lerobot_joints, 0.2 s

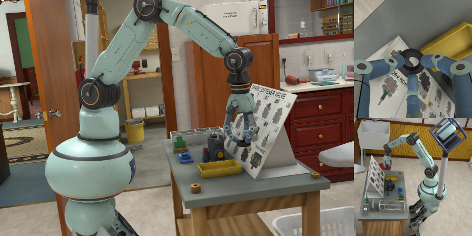R joints 33 29 94 8 51 -153, 432 -278 141, 1 4 -100, -42 91 3, 29, tips 0 -23 145, 19 11 145, -20 11 145. Torso joints 278. Base. Camera 99 -1384 449, 11 97 -19, 99 -13 -9
{"j1.pos": 33.2, "j2.pos": 29.3, "j3.pos": 94.4, "j4.pos": 8.2, "j5.pos": 51.0, "j6.pos": -153.0, "grip.pos": 20, "thumb_x.pos": 0.0, "thumb_y.pos": -23.0, "thumb_z.pos": 145.0, "index_x.pos": 18.9, "index_y.pos": 10.6, "index_z.pos": 145.0, "middle_x.pos": -19.7, "middle_y.pos": 11.2, "middle_z.pos": 145.4, "t1.pos": 278.3, "forward.pos": 0.0, "left.pos": 0.0, "turn_left.pos": 0.0}

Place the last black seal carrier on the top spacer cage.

{"j1.pos": 29.0, "j2.pos": 23.6, "j3.pos": 101.5, "j4.pos": 7.4, "j5.pos": 49.5, "j6.pos": -148.5, "grip.pos": 10, "thumb_x.pos": 0.0, "thumb_y.pos": -8.9, "thumb_z.pos": 138.2, "index_x.pos": 0.5, "index_y.pos": 0.2, "index_z.pos": 134.6, "middle_x.pos": -0.5, "middle_y.pos": 0.1, "middle_z.pos": 134.4, "t1.pos": 278.3, "forward.pos": -0.1, "left.pos": 0.0, "turn_left.pos": 0.0}
